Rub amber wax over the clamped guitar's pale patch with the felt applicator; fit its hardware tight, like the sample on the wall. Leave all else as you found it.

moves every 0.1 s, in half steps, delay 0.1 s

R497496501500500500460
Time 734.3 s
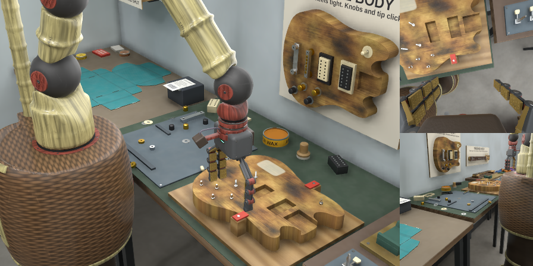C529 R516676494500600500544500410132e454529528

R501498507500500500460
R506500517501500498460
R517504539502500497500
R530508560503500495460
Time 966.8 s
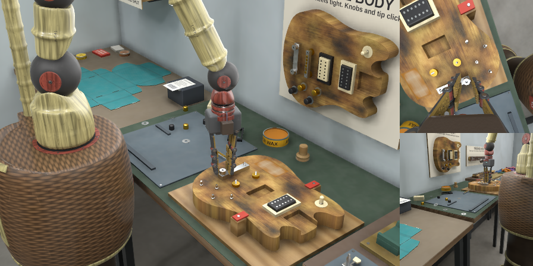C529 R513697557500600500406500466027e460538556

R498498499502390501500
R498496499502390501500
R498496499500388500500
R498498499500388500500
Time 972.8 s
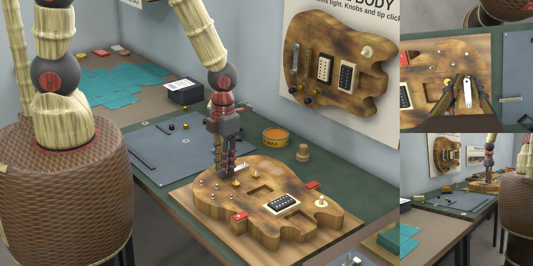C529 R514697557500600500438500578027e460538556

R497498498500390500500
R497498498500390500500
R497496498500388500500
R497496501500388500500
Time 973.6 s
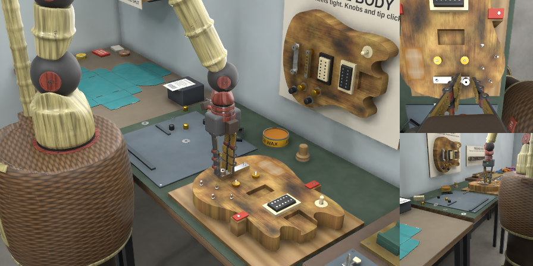C529 R513697557500600500421500439027e460538556

R498496499500390500500
R498496499500390500500
R497496501500388500500
R499498502500388500500
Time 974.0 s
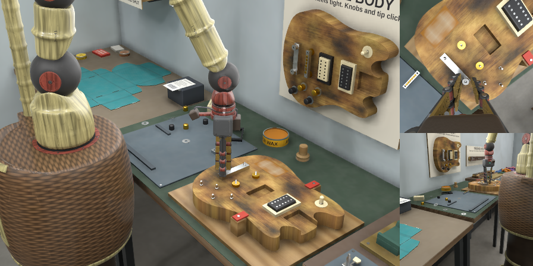C529 R514697557499600500502500400027e460538556

R499498502500388500500
R498496499500390500500
R498496499501390498500
R498498499501388498500
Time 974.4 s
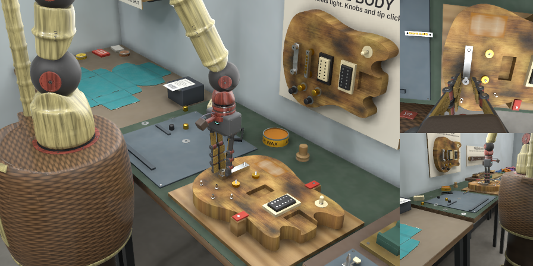C529 R514697557499600500568500427027e460538557

R497498501500388500500
R497496501500390500500
R499496502500390500500
R497496501500388500500
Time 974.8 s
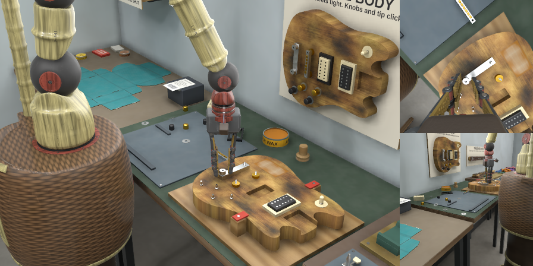C529 R514697557500600500599500512027e460538557

R497498501500388500500
R497498501500390500500
R498498499500394500473
R498496499500412500500
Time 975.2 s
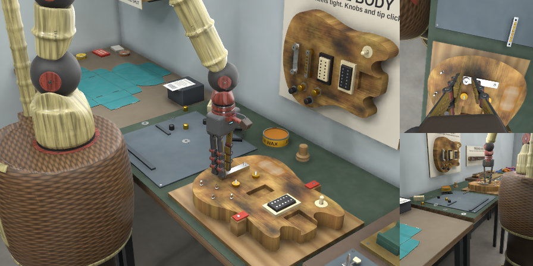C529 R514697557500600500559500581027e460538557

R497496501500436500500
R497496501500466500500
R498496499501488498500
hold
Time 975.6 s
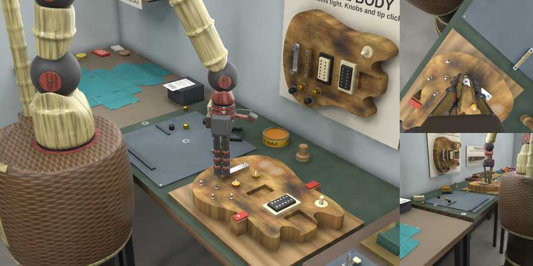C529 R514697558500600500523500597017e460538557

hold
hold
hold
R498496499500524500500
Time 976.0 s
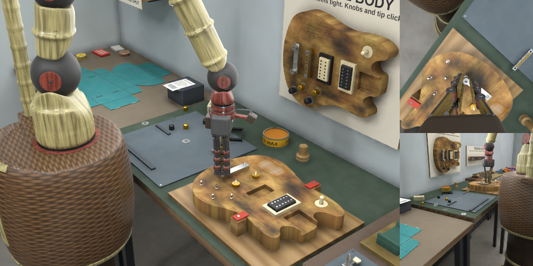C529 R514697558501600500522500598015e460538557

R498496499500552500500
R498496499500580500500
R498496499500600500500
R498496499500608500500
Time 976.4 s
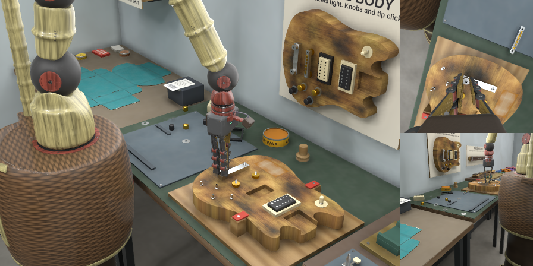C529 R514697557501600500562500579015e460538557

R498496499500610500500
R498496499500612500500
R498496499500612500500
R498496499500612500500
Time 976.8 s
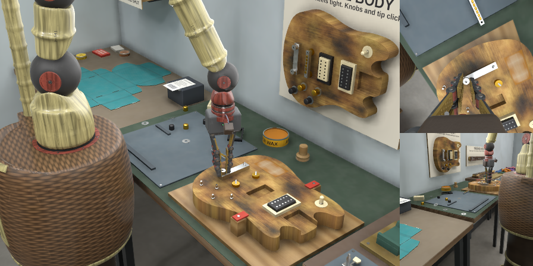C529 R514697557500600500600500507015e460538557

R498496499500612500500
R500496500500612500500
R500498500500610500500
R500498500500610500500
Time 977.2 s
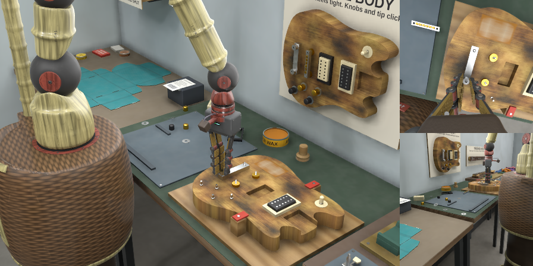C529 R513697557500600500572500431015e460538557

R501498498500612500500
R501498498500612500500
R501498498498612499500
R501498498498612499500
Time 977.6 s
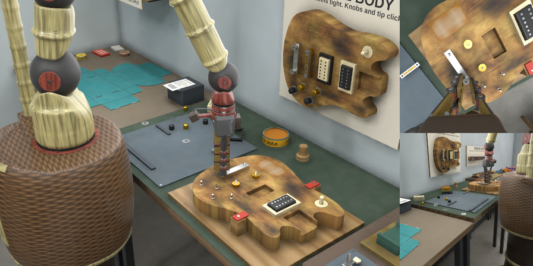C529 R513697557499600500498500400015e460538556

R501498498499610497500
R501498498499610497500
R501498498498612499500
R501498498500612500500
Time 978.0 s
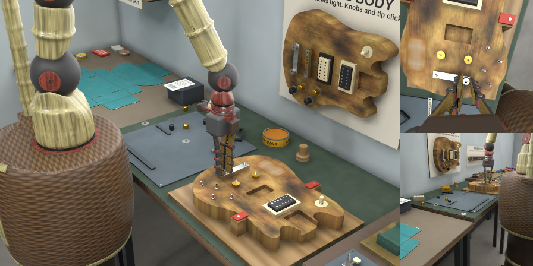C529 R513697558500600500425500434015e460538556

R501498498500612500500
R499498497498612499500
R499498497498610499500
R499498497498610499500
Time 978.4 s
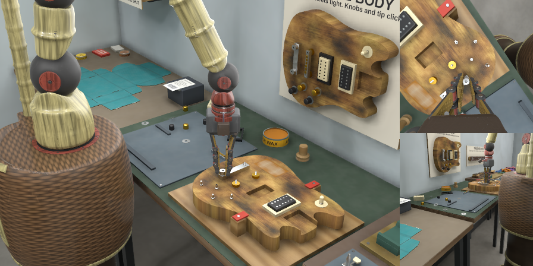C529 R513697558499600500401499512015e460538556

R499498497498612499500
R499498497498612499500
R499498497498608499512
R499498497498588499500
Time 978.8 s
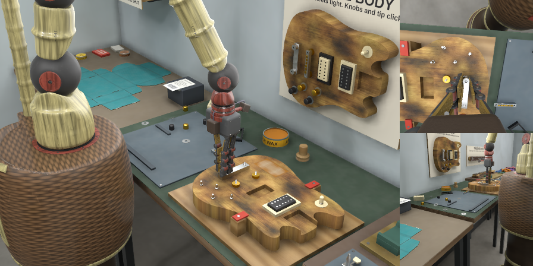C529 R513697558500600501442499581015e460538556

R499498497498560499500
R499498497498512499500
R499498497498464499500
R497498498500426500500
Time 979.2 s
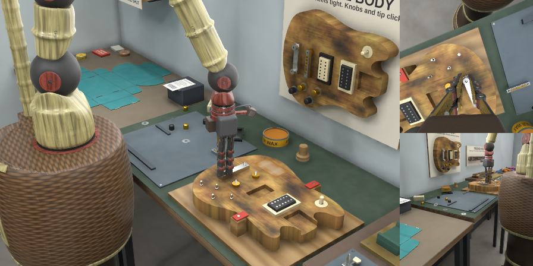C529 R514697558500600500471500596017e460538556

R496498500500402500500
R496496500500394500500
R496496500500392500500
R498496499500392500500
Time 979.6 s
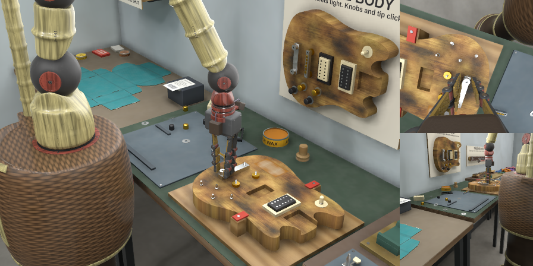C529 R514697557500600500419500558027e460538556

R498498499500392500500
R498498499500392500500
R498498499500392500500
R498496499502392501500
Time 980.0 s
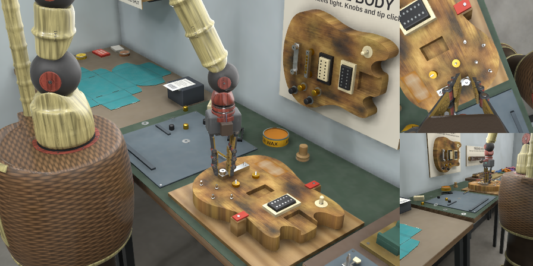C529 R514697557500600500404500471027e460538556

R497496501502392501500
R497496501500392500500
R498498499500392500500
R498498499500392500500
